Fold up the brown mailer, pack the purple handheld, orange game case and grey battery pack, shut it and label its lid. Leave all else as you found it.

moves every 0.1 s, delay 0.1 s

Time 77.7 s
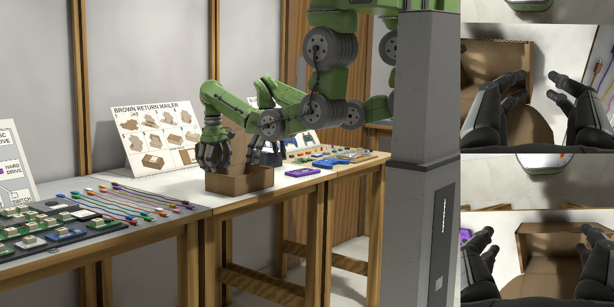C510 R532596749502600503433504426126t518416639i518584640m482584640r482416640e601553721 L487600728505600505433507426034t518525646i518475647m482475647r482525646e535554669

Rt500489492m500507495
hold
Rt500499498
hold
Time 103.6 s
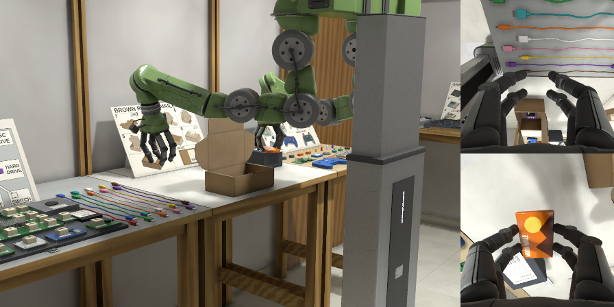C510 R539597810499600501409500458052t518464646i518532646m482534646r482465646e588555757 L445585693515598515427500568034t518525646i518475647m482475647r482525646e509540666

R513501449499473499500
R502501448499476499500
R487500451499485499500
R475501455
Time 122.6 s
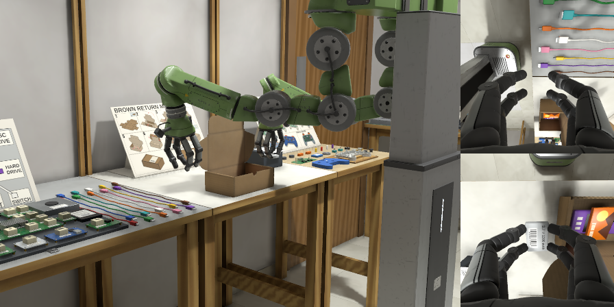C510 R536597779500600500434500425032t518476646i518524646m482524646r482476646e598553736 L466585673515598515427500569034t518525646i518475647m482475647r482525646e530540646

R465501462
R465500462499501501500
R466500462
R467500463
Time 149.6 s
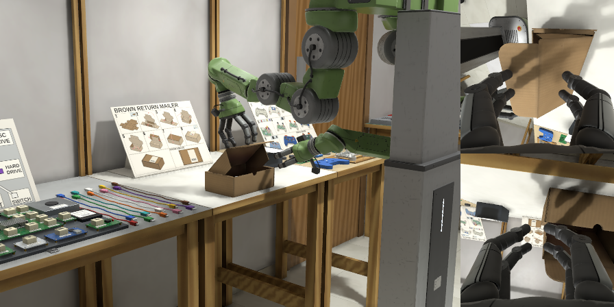C510 R548598756441543568433520428020t518482647i518518647m482518647r482482647e661576709 L508579741528596492431526567081t518548647i518451647m482452647r482548647e534529683

R507499513496493471500
R503495518493485472500
R499491522492481473500
R494490524492479473500
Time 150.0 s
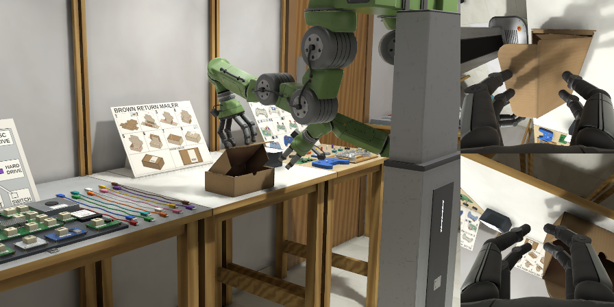C510 R551598762458568560453540421020t518482647i518518647m482518647r482482647e649578707 L508580741528596492431526567081t518548647i518451647m482452647r482548647e534529683

R491490524492478473500
R486490523491477475500
R479491525491474479500
R471492527490471483500
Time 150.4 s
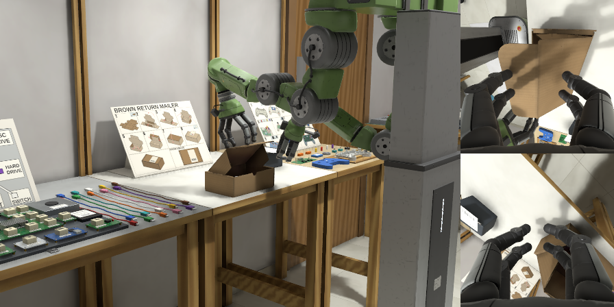C510 R548595771472588539496539408020t518482647i518518647m482518647r482482647e626575714 L508580741528596492431526567081t518548647i518451647m482452647r482548647e534529683

R462494526488469488500
R455495525487468490500
R452497522487467491500
R452499516487470493500
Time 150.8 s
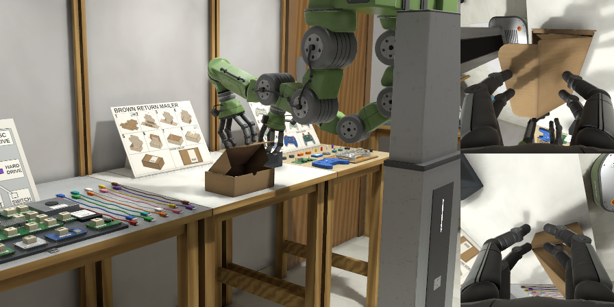C510 R533593782480597511543519412020t518482647i518518647m482518647r482482647e602563733 L508580741528596492431526567081t518548647i518452647m482452647r482548647e534529683

R454501504490480497500
R456504493493489500500
R459507483495495502500
R460508478496498503500
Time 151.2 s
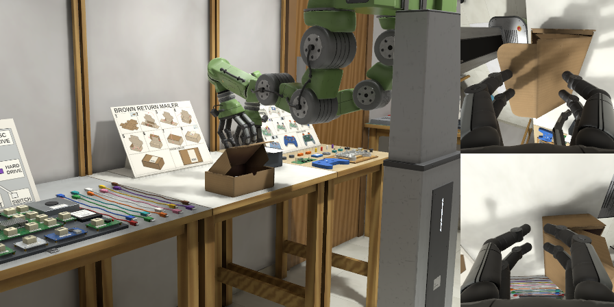C510 R513594785487599490570502428020t518482647i518518647m482518647r482482647e582548747 L508580742528596492431526567081t518548647i518451647m482452647r482548647e534529683

R461512476497498504500
R467517478497498503500
R483524484
R496525491
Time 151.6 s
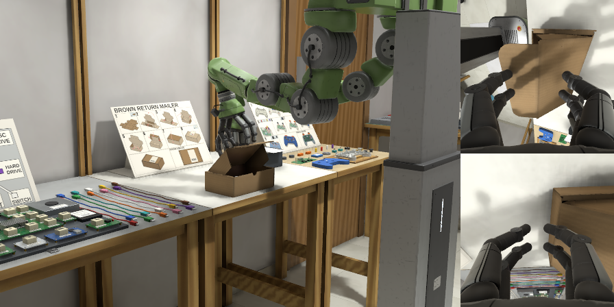C510 R497598777485597483572499431020t518482647i518518647m482518647r482482647e572541747 L508579741528596492431526567081t518548647i518451647m482452647r482548647e534529683

R503518495500501502500
Li500501499
hold
hold
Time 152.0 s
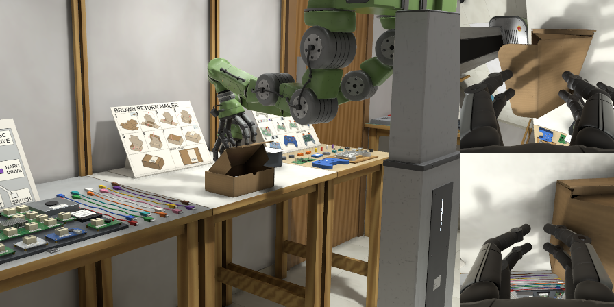C510 R495605775483597482572500431020t518482647i518518647m482518647r482482647e573544746 L508580741528596492431526567080t518548647i518452647m482452647r482548647e534529683

hold
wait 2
R502500498
hold
hold
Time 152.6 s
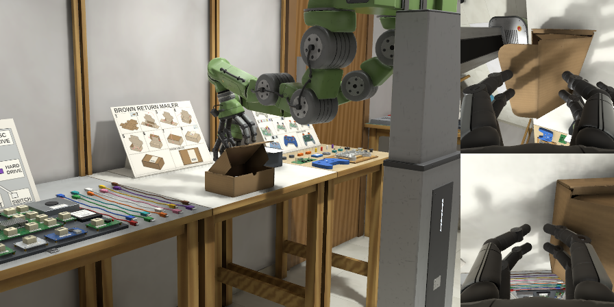C510 R495605775483597482572500430019t518482647i518518646m482518647r482482647e573544746 L508580741528596492431526567080t518548647i518452646m482452647r482548647e534529683

hold
R503502496 L501501499
R505504494i500502501 L501504498500499500500
L502509497i500500501
Ri500505502 L503513497501500501500e502510497
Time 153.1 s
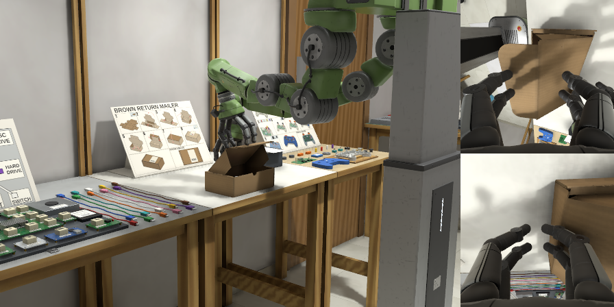C510 R496605774483597483572500431016t518482647i518514645m482518647r482482647e573545745 L508580741528596492431526567080t518548647i518452646m482452647r482548647e534530683

Ri500504501 L503514497503500503500e506512493
Re499499501 L502512498506500506500e509517489
L501511498507500508500
L500511499507500508500i500503500
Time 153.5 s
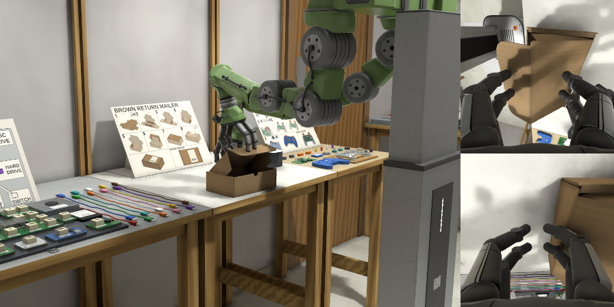C510 R496607773483597482572500431019t518482647i518518647m482518647r482482647e574546745 L509586741524597496429521568083t518548647i518449647m482452647r482548647e537535680

L499512501506500507500i500505500
Ri500504501 L497513503505500505500i500506500
L495513504504500503500i500508501m500501500
L494512505i500509501
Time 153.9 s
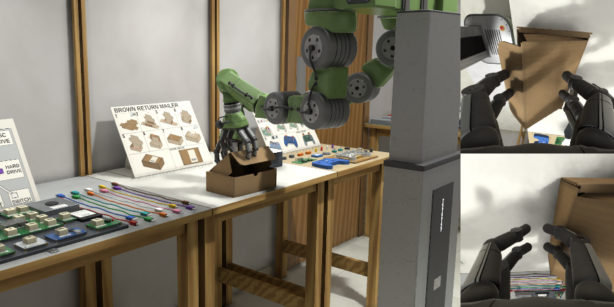C510 R497606773483597482572500431019t518482647i518517647m482518647r482482647e574546745 L508591741516599504428509569085t518548647i518447646m482450647r482548647e540543676

Ri500504500 L494511506i500510500m500504500
L493510507500500501500i500510500m500505500
L495510504503500504500i500510500
R501499499i500505501 L498508501506500506500m500506501
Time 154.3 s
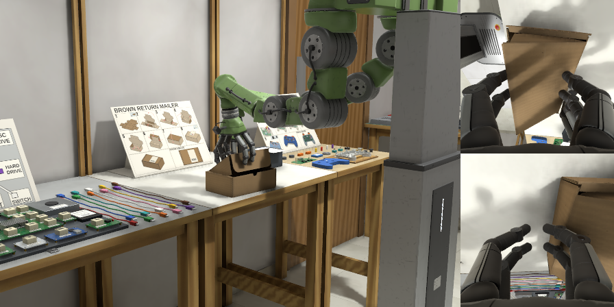C510 R496606773483597483572500431018t518482647i518517646m482518647r482482647e574546745 L505595744515599505428507569082t518548647i518450646m482449646r482548647e539545677

R502490498 L501505499505500505500m500507501
R504480498501500500500i500506502 Lt500498500i500507500r500496500
R514472496504500497500i500503501 Lt500493500i500509500m500510500r500490500
R526471492507500493500i500498500 L500500500t500493500i500507500m500507500r500491500
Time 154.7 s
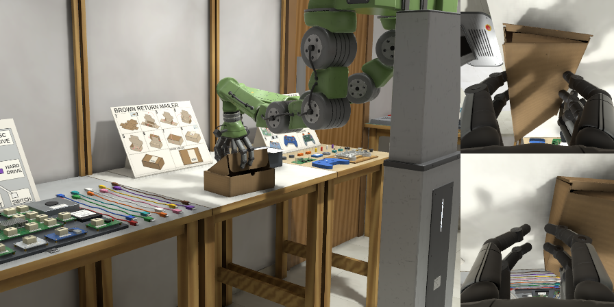C510 R497602773483597483572500431022t518482647i518521647m482518647r482482647e574546745 L505597744509599511428499569079t518550647i518455646m482452647r482547647e541549674

R535475486508500492500i500497499 Li500505500m500505500r500495500
R537480482506500493500 Lt500497500i500501500m500501500r500502500
R531486481503500495500 Lt500498500i500500501m500499500r500504500
R522492484i500499500 Lt500499500
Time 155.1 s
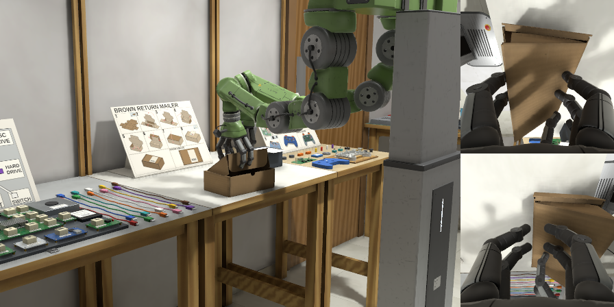C510 R510592768492599493572501430021t518482647i518519647m482518647r482482647e581550738 L505597744509599511428499569075t518548647i518457646m482454647r482540647e541549674

R515500488 L501501499501500501500i500501500r500503500
R510505491 L501503499502500502500t500499500i500501500m500501500r500503500
R507509493 L503504497505500505500t500499500m500501500
R507511493 L506505494507500508500i500501500m500501500
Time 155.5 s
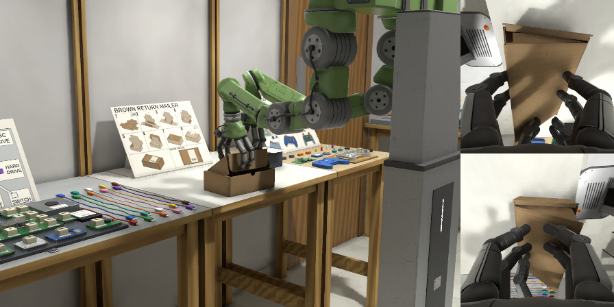C510 R517591763493600494572500430018t518482647i518517646m482518647r482482647e587552734 L505598744508599512428497569079t518549646i518454647m482451647r482544647e542550673

R506512494i500503501 L507503494m500501500r500502500
R506513495 L506500494t500499500m500501500
R505514496i500506502m500503501 L507497493i500502500
R504514497500500500500 L510494491i500499500r500502500
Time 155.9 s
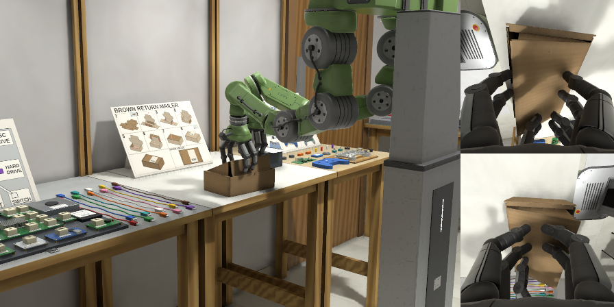C510 R519595761494600494572500431016t518482647i518514645m482516646r482482647e589555732 L507599742501598519429487569080t518548646i518453647m482451647r482546647e547555667

R504513497i500507503m500503501 L512487490m500501500
R504512497i500507503m500501500 L513483489
R503512498i500508503 L511481490
R503511498m500499500 L507482493
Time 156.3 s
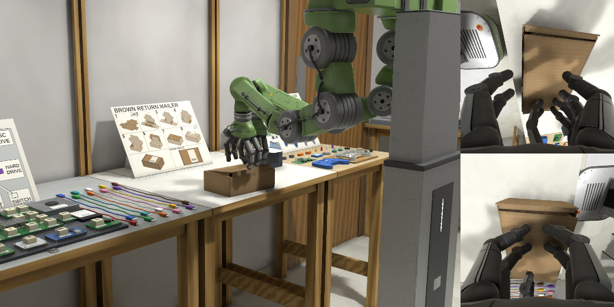C510 R520600760494600494572500431018t518482647i518516646m482519647r482482647e591558731 L511595738501598519429487569080t518548646i518452647m482452647r482548647e550555663

R502508499i500507502m500499500 L504489497
R501506500i500503500
R502499500i500502500
R502492499
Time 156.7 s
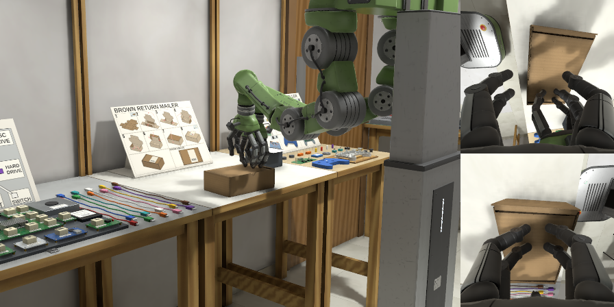C510 R520602760494600494572501431022t518483646i518521647m482518647r482482647e591559731 L513590736501598519429488569080t518548646i518452647m482452647r482548647e550553662

R501490499i500498500 L500499500
Ri500497499
Ri500497499
hold
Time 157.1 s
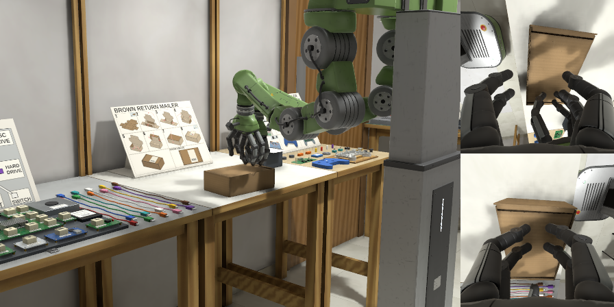C510 R520600760494600494572500431022t518482647i518520647m482518647r482482647e591558731 L513590736501598518429488569080t518548646i518452647m482452647r482548647e550553662

hold
Ri500499500
R501499501
R501499501 L501500499
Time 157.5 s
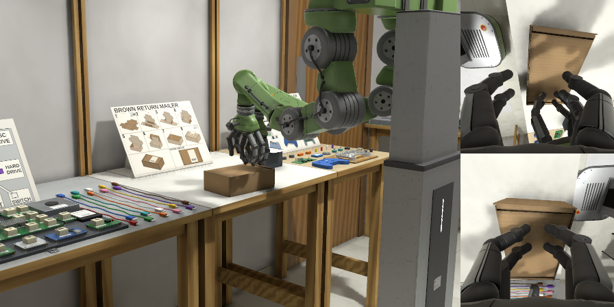C510 R520600759494600494572500431021t518482647i518519647m482518647r482482647e591558731 L513590736501598518429488569080t518548646i518452647m482452647r482548647e550553662

hold
hold
hold
R501488506t500496500i500504500m500504500r500496500 L500488499t500494500i500505500m500506500r500496500
R503478513501500501500 L496478497t500489500i500510500m500511500r500490500
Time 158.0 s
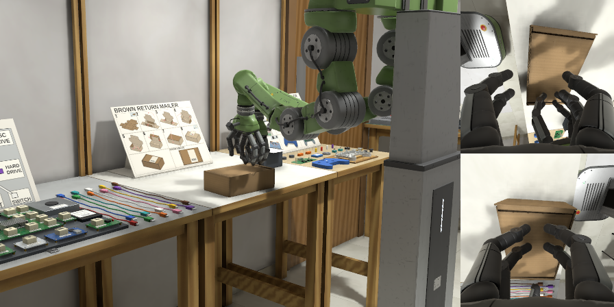C510 R520599760494600493572500431020t518482647i518518647m482518647r482482647e591558731 L513590736501598518429488569080t518548646i518452647m482452647r482548647e550553662

R507478520507501506500 L480482488499501501500t500489500i500511500m500512500r500489500
R511487524514501512500 L464495479498502503500t500489500i500512500m500512500r500489500
R514492527518502516500 L455503474497502504500t500489500i500512500m500512500r500488500
R514495527519502517500 L453506473497502504500t500488500i500512500m500512500r500488500
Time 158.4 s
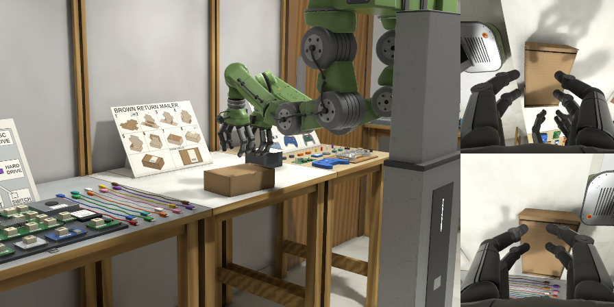C510 R523592770482598507570518431028t518478647i518522647m482522647r482478647e595559731 L502585730499599517430487570052t518534647i518465647m482466647r482536647e547549662

R514498527520502517500 L452507472497502504500t500488500i500513500m500512500r500487500
R513500526520502517500 L452507473498502504500t500488500i500513499m500512500r500487499
R512501524520502517500 L453507473498502504500t500497499i500505498m500505499r500494498
R512502523520502518500 L455507474497502504500t500487495i500520492m500520492r500479492
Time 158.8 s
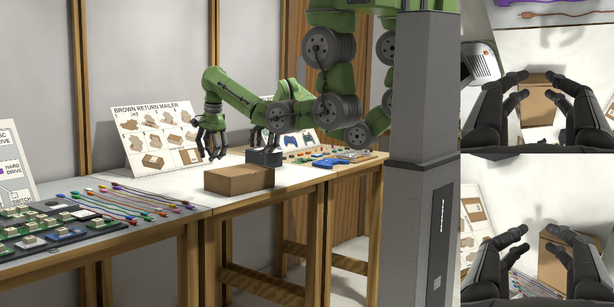C510 R528591782460585534560553439028t518478647i518522647m482522647r482478647e610570725 L481588719495599513433487573022t518518647i518481647m482480647r482520647e540548662

R511503523520502518500 L462506478t500496500i500504500m500504500r500496500
R511504523520503518500 L472504484498501503500t500499502m500500502r500500502
R510505522520502518500 L486502491t500497499i500504499m500505499r500495499
R510506522519502517500 L496500497t500483492i500523489m500524488r500476488
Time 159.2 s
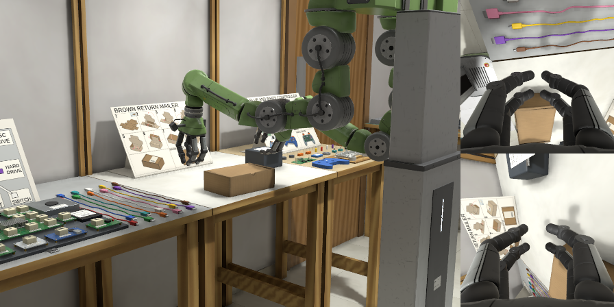C510 R532591793443560557541580457028t518478647i518522647m482522647r482478647e625578716 L466590711492599510435487575011t518514646i518487645m482487646r482513646e533547661

R509505518516502515500 Lt500501501i500497502m500497502r500502502
R507504513512501511500 Lm500491504
R504503507507501506500 Li500491504r500508503
Lt500503501r500504501
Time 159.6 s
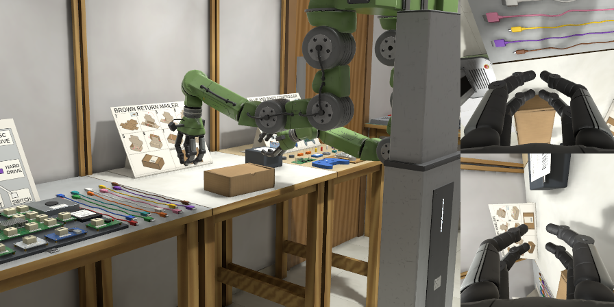C510 R535592800436536568525593474028t518478647i518522647m482522647r482478647e634581709 L466590711491599510435487575009t518513646i518488646m482488646r482512646e532547661

hold
hold
B500499500
B500492500
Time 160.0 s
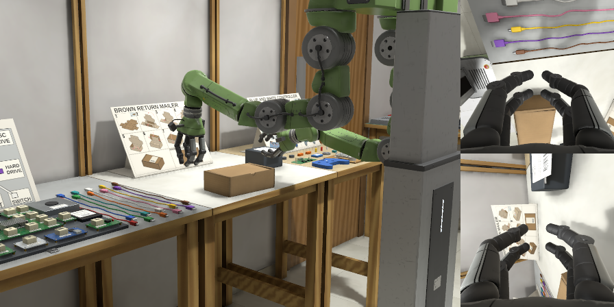C510 R535592800436534569524594475028t518478647i518522647m482522647r482478647e635581709 L466590711491599510435487575012t518514647i518486647m482486646r482514647e532547661

B500478500
B500463500
B500452500
B500447500
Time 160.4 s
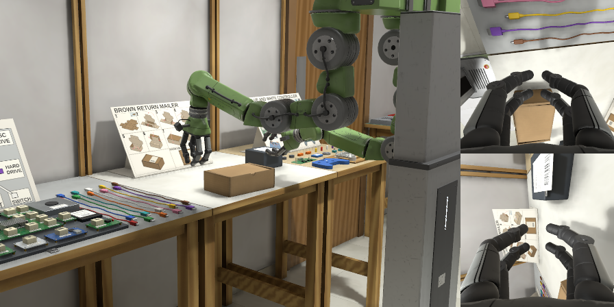C510 R541592807436534569524594475028t518478647i518522647m482522647r482478647e640581715 L472591718492599511435487575012t518514647i518486647m482486646r482514647e538547667

B500447500
B500454500
B500466500
B500481500
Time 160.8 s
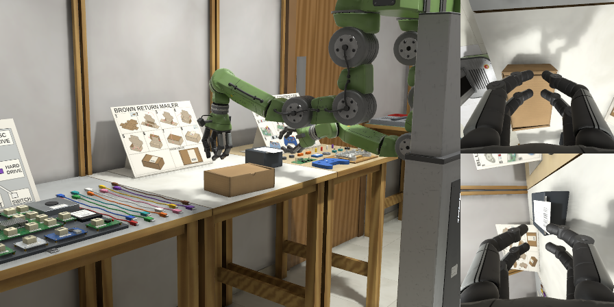C510 R557593825436534568523594475028t518478647i518522647m482522647r482478647e655581731 L489590736491599510435487575012t518514647i518486647m482486646r482514647e553547683

hold
hold
hold
hold
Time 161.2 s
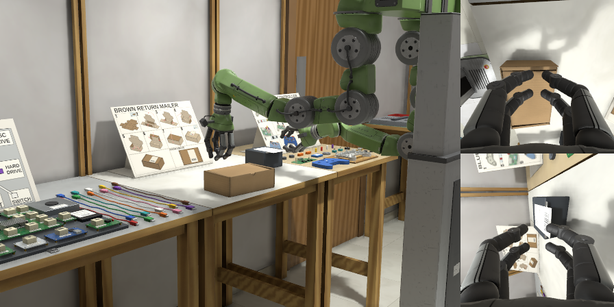C510 R558592825436534569524594475028t518478647i518522647m482522647r482478647e658581734 L489590736491599510435487575012t518514647i518486647m482486646r482514647e556547687

hold
hold
hold
hold
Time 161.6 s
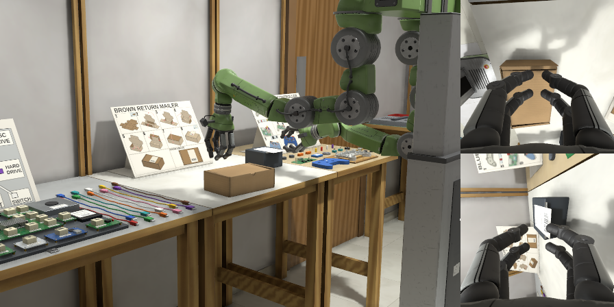C510 R559593826436534569524594475028t518478647i518522647m482522647r482478647e658581734 L490590737491599510435487575012t518514647i518486647m482486646r482514647e556547687

hold
R496512503
R492524509
R489526513
